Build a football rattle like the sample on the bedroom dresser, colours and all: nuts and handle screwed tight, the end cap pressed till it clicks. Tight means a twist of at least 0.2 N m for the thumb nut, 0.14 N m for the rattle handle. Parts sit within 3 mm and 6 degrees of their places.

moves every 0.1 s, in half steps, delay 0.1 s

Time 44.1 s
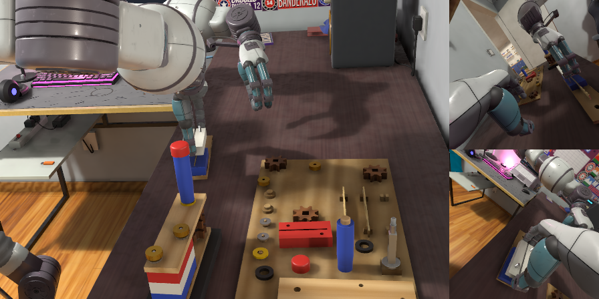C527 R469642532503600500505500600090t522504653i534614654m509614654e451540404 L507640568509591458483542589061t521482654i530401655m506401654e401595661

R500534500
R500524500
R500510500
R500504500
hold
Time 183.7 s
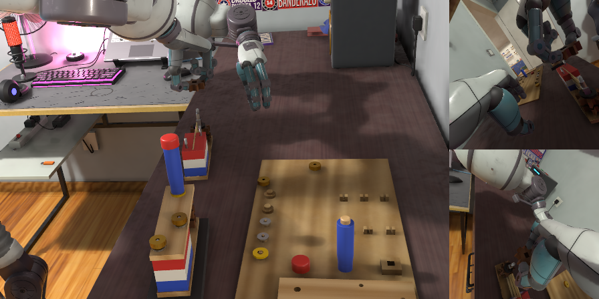C527 R471624564500600501576500565022t524529633i525586635m509556579e450534435 L506640569508591458483542589061t521482653i530402654m506401654e398580647

R500554500t502506498i501493499
R498546500500502500500
R498528498
hold
R500498500500500498500
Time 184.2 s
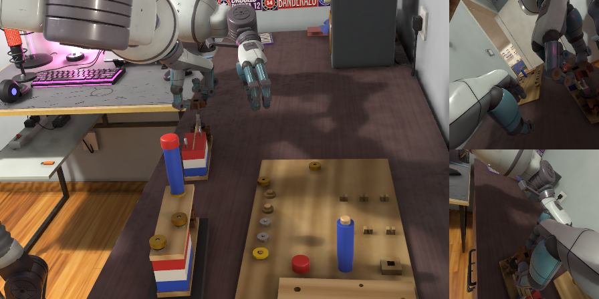C527 R471635564500600500577500564021t525529633i525586636m509556579e449543437 L506640569508591458483542589061t521482653i530402654m506401654e398580647

hold
hold
hold
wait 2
R502510500500498498500
R502520498499494496500
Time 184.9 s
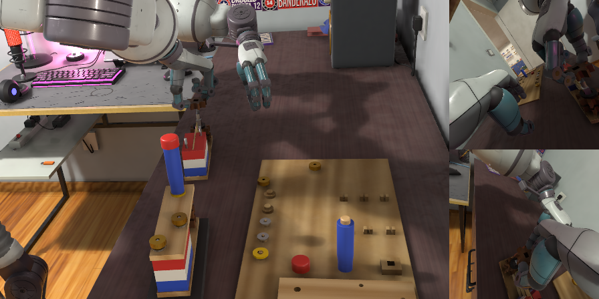C527 R471634564500600500577500564021t525529633i525586636m509556579e449543437 L506639569508591458483542589061t521482653i530402654m506401654e398580647

R502530498
R502532500e499514506
R500532500e499514508
R498526500e499514506
R500520500e498516502
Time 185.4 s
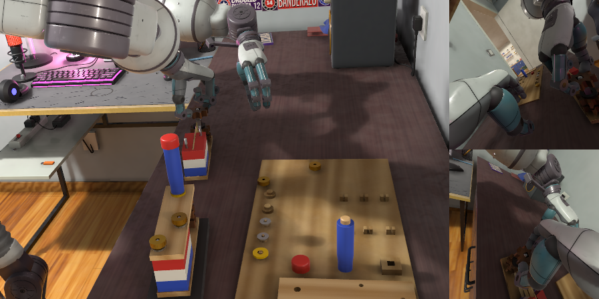C527 R471641563502600500575499566021t525529633i525586636m509556579e449546438 L506639569508591458483542589061t521482653i530402654m506401654e398580647

R500516500e498512502
Re498508502
R500502500
hold
Rt500506498
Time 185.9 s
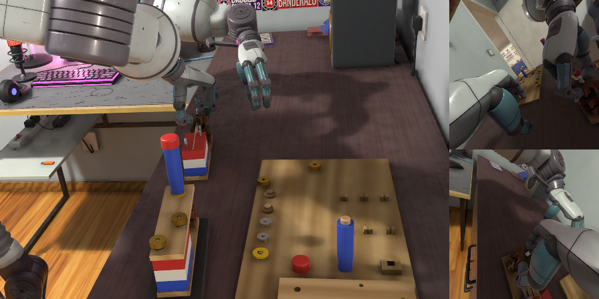C527 R471645563502600500575499566021t525529633i525586636m509556579e449549438 L506639569508591458483542589061t521482653i530402654m506401654e398580648

hold
hold
R500506500
R500514500
R500516500
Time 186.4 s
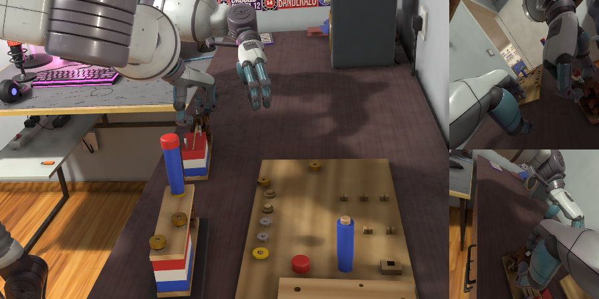C527 R471645563502600500575499566021t525529633i525586636m509556579e449549438 L506639569508591458483543589061t521482653i530402654m506401654e398580648

R500514500
hold
hold
hold
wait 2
Rt500503499i501496499
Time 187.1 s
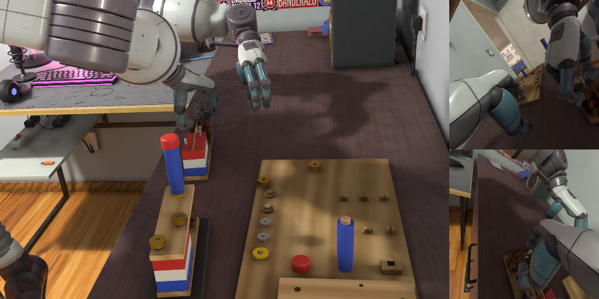C527 R471647563502600500575498566021t525529633i525586636m509556579e448551438 L506639569508591458483542589061t521482653i530402654m506401654e398580648

Rt500501500i500499500
Rt500499500i500501500
R500498500
R500480500t500498500i500501500
R502456500t500498500i500501500
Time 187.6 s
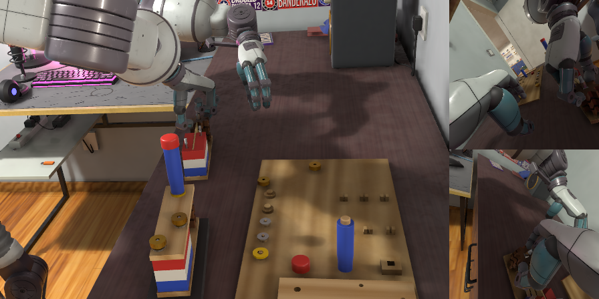C527 R471647563502600500575499566023t525528633i525587636m509556579e448551438 L506639569508591458483542589061t521482653i530402654m506401654e398580648

R502432500t500494501i499506500m500500501e509448494
R500424500t499492504i498508501m500499506
R500430500t499495503i499506501m500498509
R500448500498500502500t500499500i500502500m500498509
R500472500t500502499i500499500m500500507
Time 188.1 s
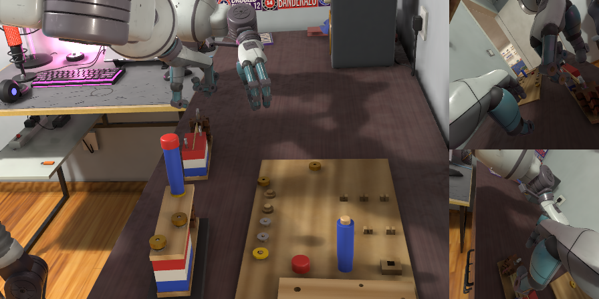C527 R471632563502600500575498566034t524521636i524595637m509554584e450541436 L506639569508591458483543589061t521482653i530402654m506401654e398580648

Rm500501505
Rm500501504
hold
hold
Rt500500501i500501502m500500501
Rt501494508i501509510m499501514
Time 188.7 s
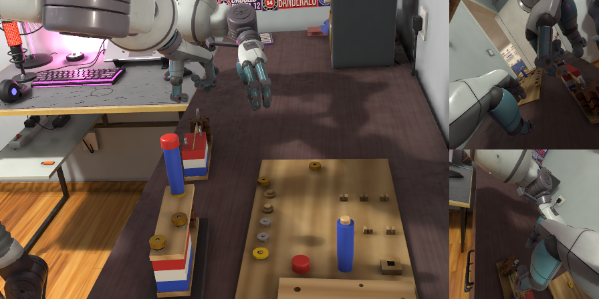C527 R471629563501600500575499566031t524523635i524594637m509554593e450538436 L506639569508591458483543589061t521482653i530402654m506401654e398580648

Rt501482516i504522517m498512538
Rt501471516i504530514m499547556
Rt498471508i506525506m501572546
Rt499482502i507513500m502554525
Rt497493499m502532503
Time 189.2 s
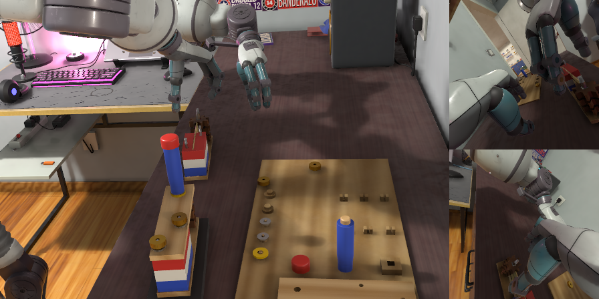C527 R471629563501600499575499566094t525496653i528625654m507594650e450538436 L506639569508591458483542589061t521482653i530402654m506401654e398580648

Rt498496499i503501500m501514500
hold
hold
hold
R503470495500502500500t500508502i500497501m500496500
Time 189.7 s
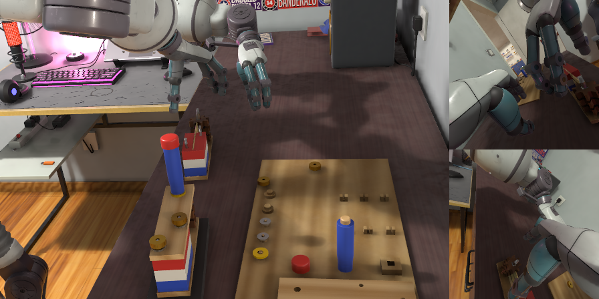C527 R471629563501600500575499566119t521486652i533630654m509630655e450538436 L506639569508591458483542589061t521482653i530402654m506401654e398580648

R508442485500506500500t500512502i500493501m500493500e499458484
R523424454500522500500t500515502i500490501m500490500e495448460
R535434419500536500500t500512500i500490500m500489500e488458441
R546462391500550500500t500509500i500490500m500489500e482484428
R554484379500556500500t500509500i500490500m500489500e475496427
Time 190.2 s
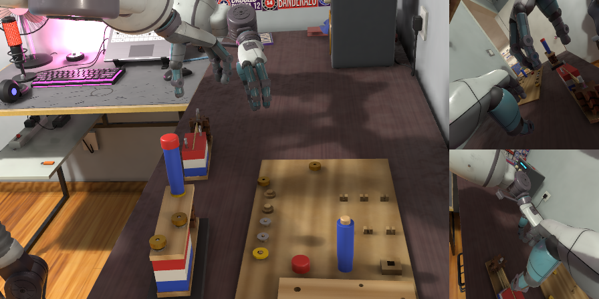C527 R476615552501600500585499552095t522503654i533618655m509618655e449531429 L506640569508591458483543589061t521482653i530402654m506401654e398580648

R556502375500558500500t500509500i500489500m500489500e474506431
R555508373498558500500t500509500i500490500m500489500e473506438
R555508373498558500500t500502500i500492500m500495500e476508443
R557504373498560498500t500502500i500497500m500495500e475504449
R557506373498560498500t500501500i500497500e476506453
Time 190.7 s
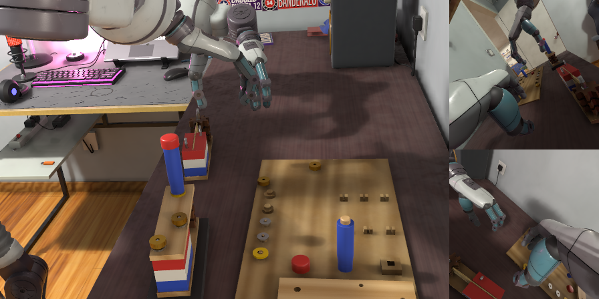C527 R489615524501600500600499510071t522513654i533604655m509604655e443531411 L506639569508591458483543589061t521482653i530402654m506401654e398580648

R557506373498560498500e477504459
R557506373498560500500i500499500e479504463
R557508373498560500500t500509499i500495499m500494499e482506467
R557506373498558500500t500501500i501500500m500499500e483506472
R557506373498558498500e484506476
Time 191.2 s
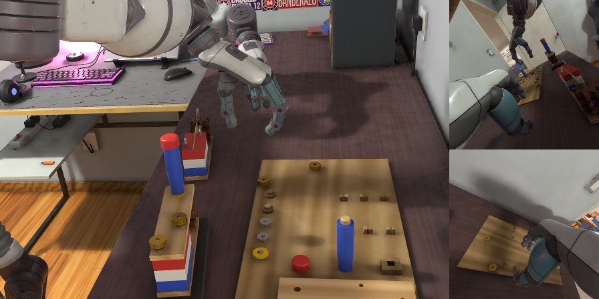C527 R504616490501600500589499455062t522517653i533599655m509599654e437533400 L506640569508591458483542589061t521482653i530402654m506401654e398580648

R557504373498558498500m500503500e487506482
R555508373498560500500t500498500i500501500e492510487
R555508373496560501500e495510493
R557506373496560499500e497508496
R559504372498558498500e500508502
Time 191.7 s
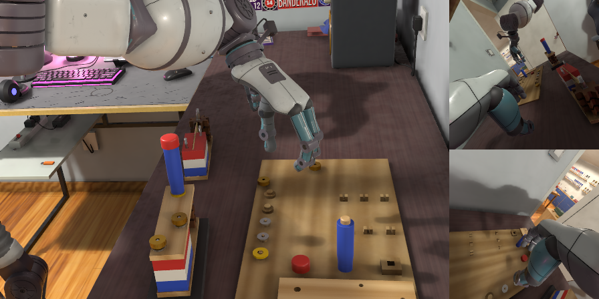C527 R518618458501600499556499417066t521515654i534601655m509601654e433534394 L506639569508591458483542589061t521482653i530402654m506401654e398581648

R557506371498558498500e503512508
R555508373498558498500e509514515
R554514377498558498500e515516526
R550532388498552498500e520526535
R546546401496546499500e522534543
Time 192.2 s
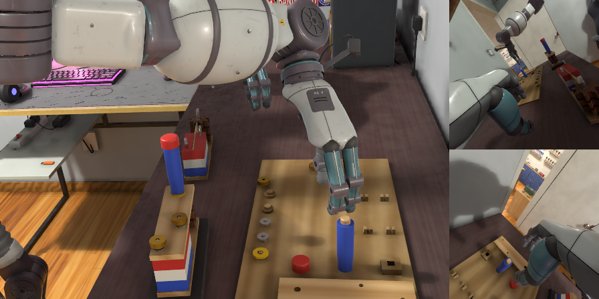C527 R532620427500600499509499400067t521515654i534601655m509601654e434537396 L506640569508591458483542589061t521482653i530402654m506401654e398580648

R535568421496536499500e521544549
R525582443498526498500e519548550
R514586465498516498500e514548546
R509584480498510498500e511548541
R503578493e508546535
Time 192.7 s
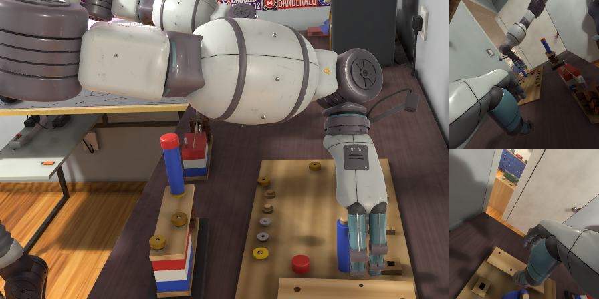C527 R539637412500600498484498401067t521515654i534601655m509601654e439547408 L506639569508591458483542589061t521482653i530402654m506401654e398580647

R502564498e502536526
R502534500
hold
hold
R500500500
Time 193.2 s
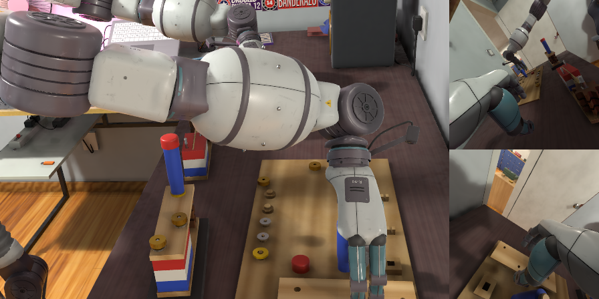C527 R540648411500600498483498401067t521515654i534601655m509601654e440554414 L506639569508591458483542589061t521482653i530402654m506401654e398580647

hold
hold
hold
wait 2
R496516499
R492532499502500500500
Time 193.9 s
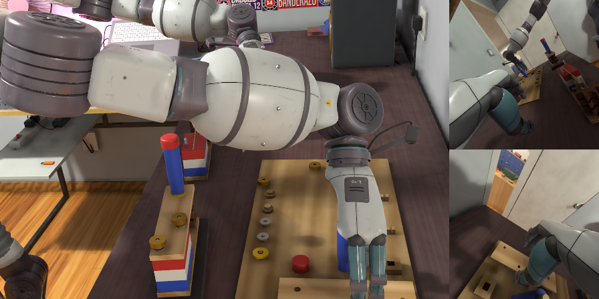C527 R540648411500600497483498401067t521515654i534601655m509601654e440554414 L506639569508591458483543589061t521482653i530402654m506401654e398580647

R492538499
R498528498
hold
R500506500
hold
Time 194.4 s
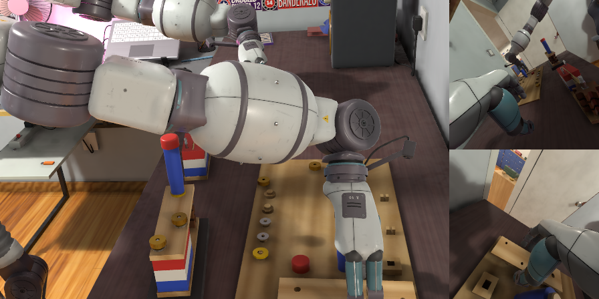C527 R539654411500600498483498401067t521515654i534601655m509601654e439558415 L506639569508591458483542589061t521482653i530402654m506401654e398580647

hold
R500500500
Rt500502500i500498500m500498500
Rt500505500i500495500m500495500
hold
Rt500504500i500495500m500495500
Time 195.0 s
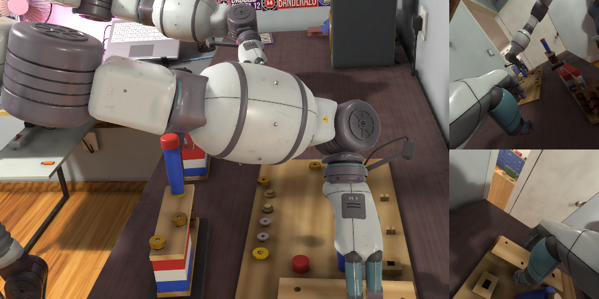C527 R539655411500600498483498401061t522517654i534598655m509599654e439558415 L506639569508591458483542589061t521482653i530402654m506401654e398580647

Rt500504500i500494500m500495500
Rt500504500i500494500m500495500
Rt500504500i500494500m500495500
Rt500500499i500499500m500499500
Rt500506499i499497499m500498499
Rt501512498i499495499m500496499
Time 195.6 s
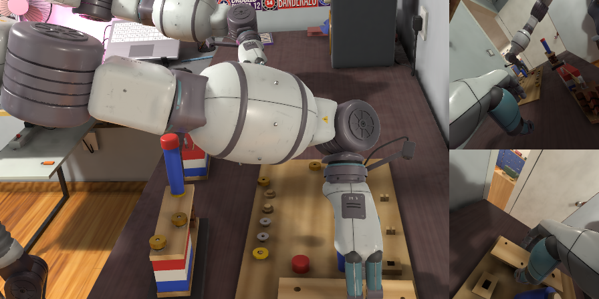C527 R539655411501600498483498401052t522520653i534592655m509593655e439558415 L506639569508591458483542589061t521482653i530402654m506401654e398580647

R500496500t501517497i499492498m500494498
R500482500t501516498
R500462500t501516498i499491499m500493499
R500430498m500492498e499458470
R498404502500498500500e497442460
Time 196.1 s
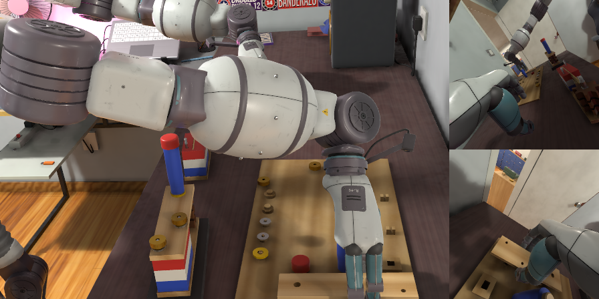C527 R539650411501600498483498401049t521522653i534592655m509592654e439557413 L506639569508591458483543589061t521482653i530402654m506401654e398580648

R496382511500488502500e489430445
R488378524500474502500e478430433
R474400547500448502500e464436419
R463426569502426502500e453444415
R454454585502410502500e447454416
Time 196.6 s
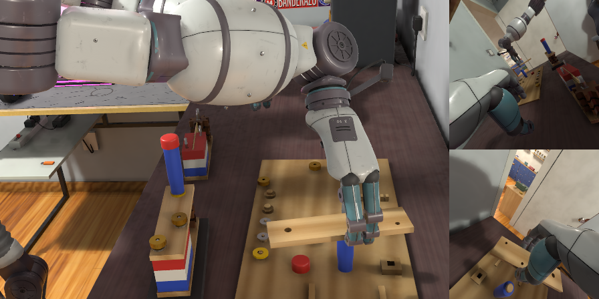C527 R535623417502600498508498400049t521522653i533591655m509592654e435541398 L506639569508590458483543589061t521482653i530402654m506401654e398580647

R449468592502400502500e444464420
R444480599502392502500e443472425
R444486603502390502500e444478432
R444494603502388502500e448484442
R444498603504388501500e453488451
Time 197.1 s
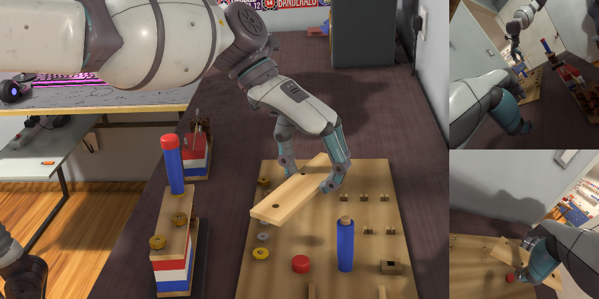C527 R522617441502600498582497443049t521522653i533591655m509592654e422532379 L506640569508591458483543589061t521482653i530402654m506401654e398580647

R446496600504390501500e459486462
R444498601504390501500e471486474
R449496596504394501500e485482486
R454498589504402501500e500478498
R459500582504412501500e514466512
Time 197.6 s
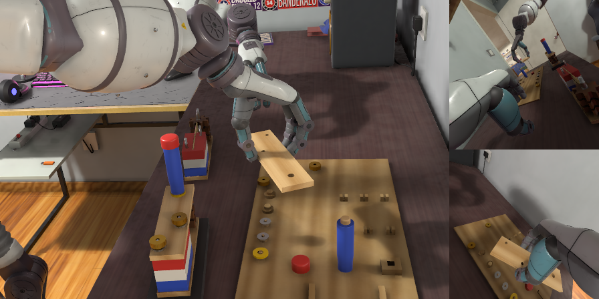C527 R509616465501600499595499532049t521522653i533591655m509592654e414528372 L506639569508591458483542589061t521482653i530402654m506401654e398580647

R464496573504422501500e522462521
R468496564504430501500e526474524
R470500560504434501500
R470500562502434502500e522538523
R471496566502432502500e520568523
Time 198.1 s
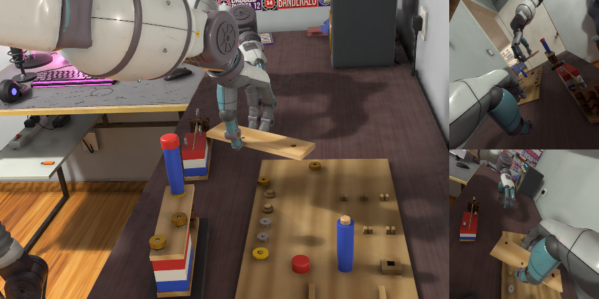C527 R500616482501600501557499582049t521522653i533591655m509592654e419522376 L506640569508591458483542589061t521482653i530402654m506401654e398581648

R467498567502430502500
R462504573502420502500
R458498586502408502500
R452496599502398502500e570540600
R449500604500392502500e577530621
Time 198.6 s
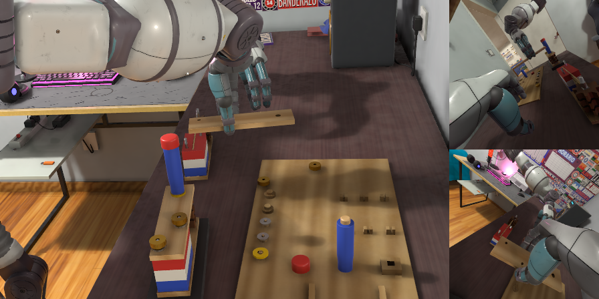C527 R490615500500600502491498600049t521522653i533591655m509592654e427536386 L506639568508591458483542589061t521482653i530402654m506401654e398580648

R449496604500390502500e578522637
R447498604500390502500e577518651
R447504604500390502500e570512661
R447510606498390500500e562508672
R453530595498402500500e544514661
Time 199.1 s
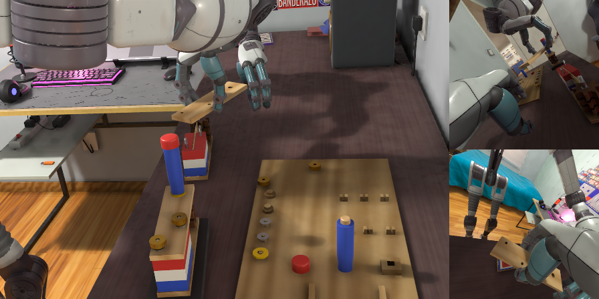C527 R477616525498600502414497551049t521522653i533591655m509592654e444542418 L506640568508591458483542589061t521482653i530402654m506401654e398580647

R462554575498424500500e525524636
R475572545498450500500e510532594
R485570521498474500500e501534555
R495550505e500524524
R498524502
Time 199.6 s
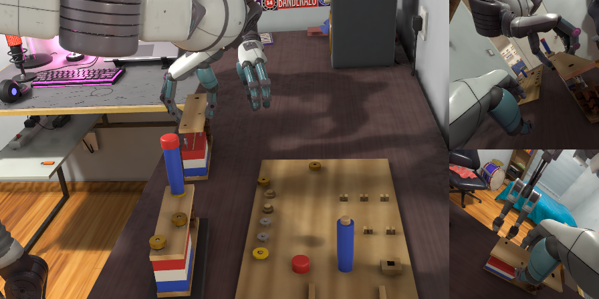C527 R470628538497600500400497505049t521522653i533591655m509592654e450548447 L506640569508590458483543589061t521482653i530402654m506401654e398580647

hold
hold
R500500500
hold
hold
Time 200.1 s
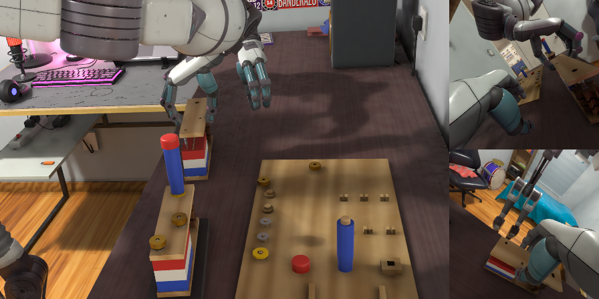C527 R470631539498600500400498505049t521522653i533591655m509592654e450549448 L506639569508591458483543589061t521482653i530402654m506401654e398580648

hold
hold
R496506503502500500500
R495514505504502497500
R494522503
R498524500
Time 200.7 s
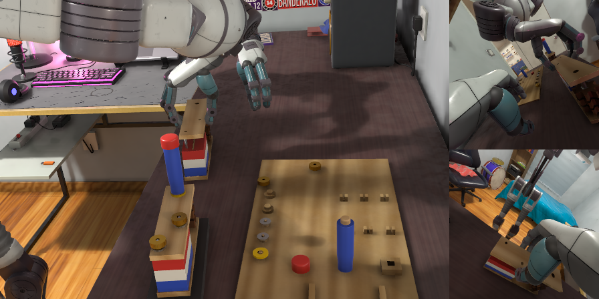C527 R469633539498600501400498505049t521522653i533591655m509592654e450550448 L506639569508591458483543589061t521482653i530402654m506401654e398580648

R500522500t503516498i500492498m499493498
R500520500
hold
hold
hold
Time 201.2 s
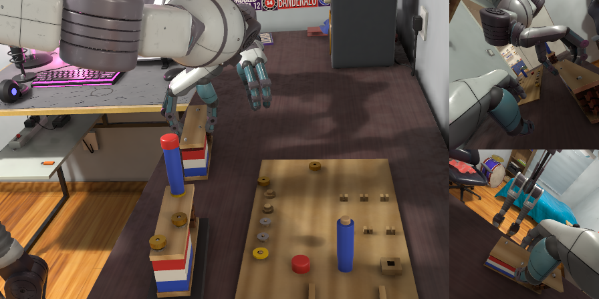C527 R469638539499600501400499506049t522522653i534591654m509592654e449554448 L506639569508591458483543589061t521482653i530402654m506401654e398580648

hold
hold
R500508500
R500514500
R500516500
R500512500
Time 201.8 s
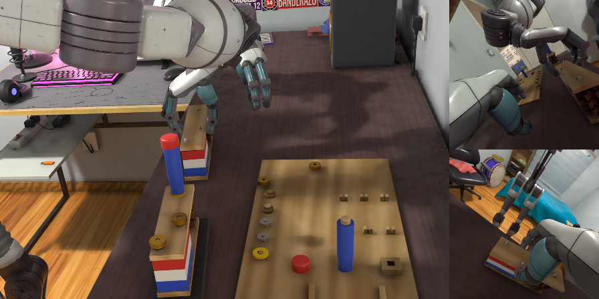C527 R469639539499600502400499506049t522522653i534591654m509592654e449554448 L506639569508591458483543589061t521482653i530402654m506401654e398580648

hold
hold
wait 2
Rt501516498
hold
hold
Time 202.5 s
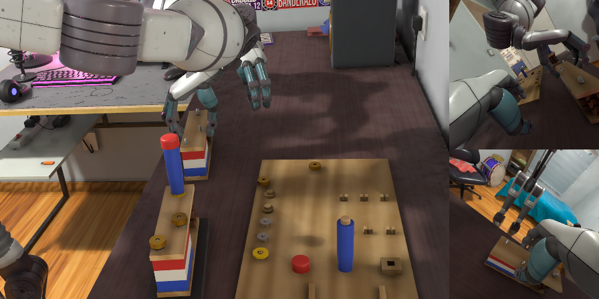C527 R469640539499600501400499506049t522522653i534591654m509592654e449555449 L506639569508591458483542589061t521482653i530402654m506401654e398580648

Rt501508499i500496499m500497499
Rt501500500i500500501m500499500
Rt500499500i500501500m500501500
R500498500
R500476500t500499500i500501500m500501500e504482497
R500450500i500501500m500501500e507468491
R502434500t500496500i500506500m500505500e506462489
R500444498t500494500i500507500m500507500e505472491
R500468498t500496500e503484495
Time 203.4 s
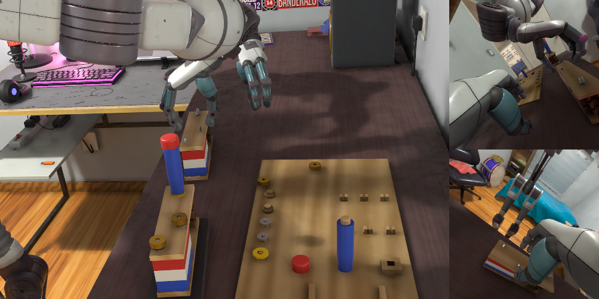C527 R469632539499600502400499506055t522519654i534594655m509594654e450550447 L506639569508591458483543589061t521482653i530402654m506401654e398580647

R502486500
Ri499501500
Rm500501500
hold
Rt500499500i500502500m500499500
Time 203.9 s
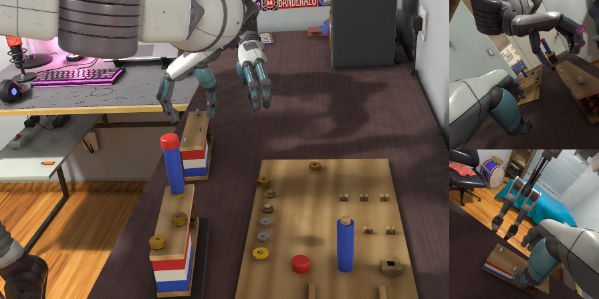C527 R469628539499600501400499506065t522515654i534600655m509600654e450548446 L506639569508591458483543589061t521482653i530402654m506401654e398580647

Rt499493501i497509502m499488497
Rt500483501i494519501m498464475
Rt500476499i493524499m499458453
Rt501478497i493517497m500469446
Ri493511497m501487464
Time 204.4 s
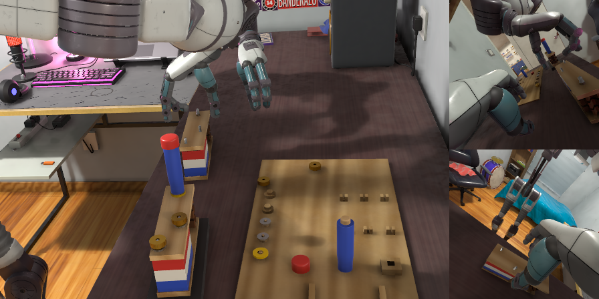C527 R469628539499600501400499506073t521500655i528619656m507567631e450548446 L506639569508591458483542589061t521482653i530402654m506401654e398580647

Rt500494498m501497484
Rm501499495
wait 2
Rm500500499
hold
R500496500t500509502i500497501
R502482498500502500500t500513502i500494501
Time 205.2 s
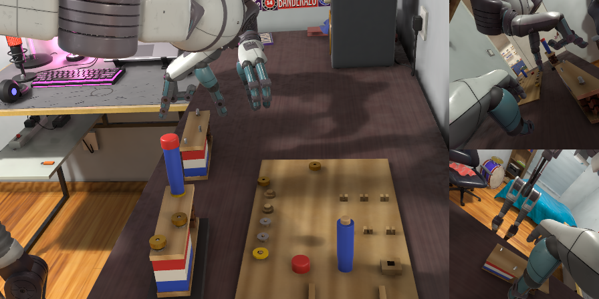C527 R469628539499600501400499506084t522487651i521627653m509554593e450548446 L506639569508591458483542589061t521482653i530402654m506401654e398580647

R504470489500504502500t500515502i500491501
R513470467500512502500t500513500i500490500
R519482446500520502500t500511500i500490500e492488442
R528500428500528502500t500510499i500490500e488494427
R532512424500530502500t500509495i500489499
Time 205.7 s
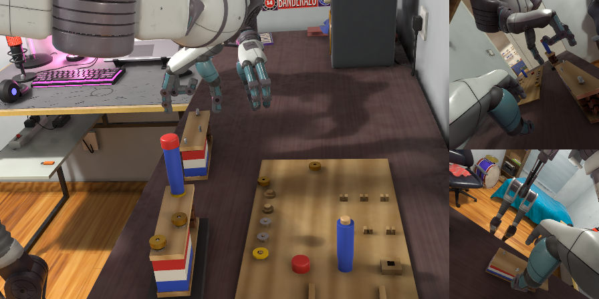C527 R471623534498600502401498513059t522505653i522614655m509554593e449546439 L506639569508590458483543589061t521482653i530402654m506401654e398580647

R531522420500532502500t501511488i500489494
R531520422500532502500t502511483i501489488
R531518422500530502500t501506488i502490484e476504429
R531520422500530500500t501506490i503491486e474502433
R531520420500530500500t500507496i502491492e472504434
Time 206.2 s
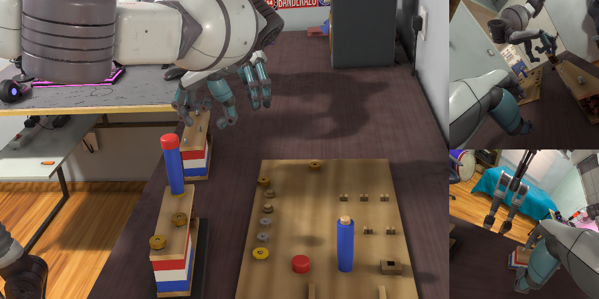C527 R479627514497600503408496539033t524522638i523596643m509554593e444548421 L506639569508591458483542589061t521482653i530402654m506401654e398580648

R531518422502532502500i501492497e469508436
R531520422502532502500t500503499i500497499e469508438
R531522420500532500500t500500499i500497500e468506443
R531522420500530500500e468506445
R531520422502530500500t500502500e467506449
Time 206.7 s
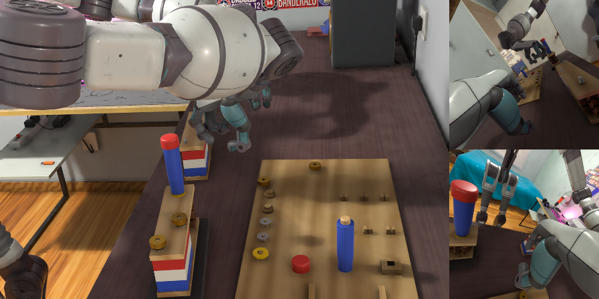C527 R487632495497600504422495563022t524528633i525586635m509554593e437549405 L506639569508591458483542589061t521482653i530402654m506401654e398580648

R529520422502532502500t501500500e467508451
R529520420500532500500t501505499i501495498m500500498e468506455
R531520420500530500500t500501500i500500499m499500500e468506457
R531520422500530500500t500501500i500499500m500500501e471508460
R531520422502532500500t500501501i500503501m500500501e471508462
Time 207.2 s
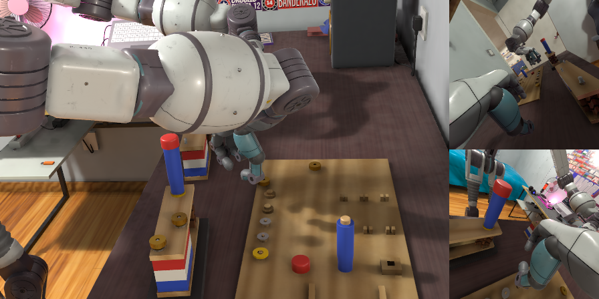C527 R495637475497600505441494581017t525531632i526582634m509554592e429551394 L506639569508591458483543589061t521482653i530402654m506401654e398580647

R530522426502530500500i500501501e472508466
R527530432502526500500e478512477
R518544448500520500500
R513548469500512500500
R508548486500506498500
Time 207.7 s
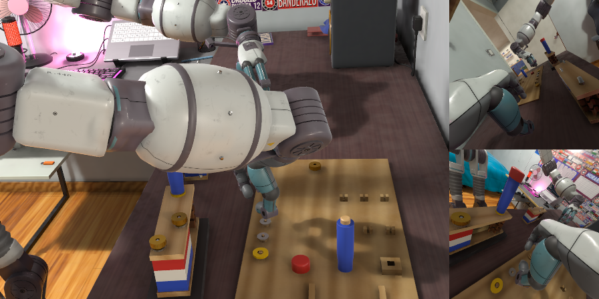C527 R501643459498600507461492592018t524532633i526584635m509554593e424554387 L506640569508591458483542589061t521482653i530402654m506401654e398581648

R502542498
R498532498
R500514500
hold
R500500500
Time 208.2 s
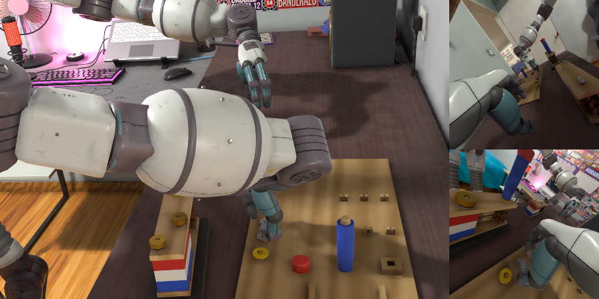C527 R503653456499600507465493593018t524532633i526584635m509554593e423559389 L506639569508591458483543589061t521482653i530402654m506401654e398580648

hold
hold
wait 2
R504516499498500502500
R508532497496500503500e514510522
R506536499e512512522
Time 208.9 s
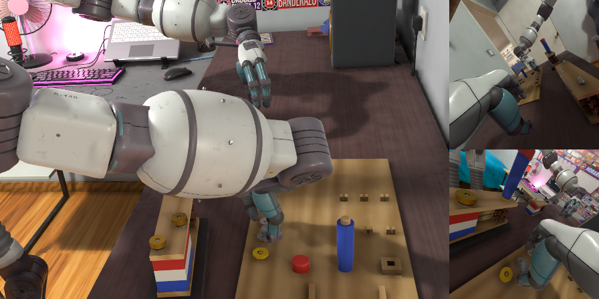C527 R503654455498600507465493593018t524532633i526584635m509554593e424559389 L506639569508591458483542589061t521482653i530402654m506401654e398580648

R506526499e506508513
R502512500
hold
hold
hold
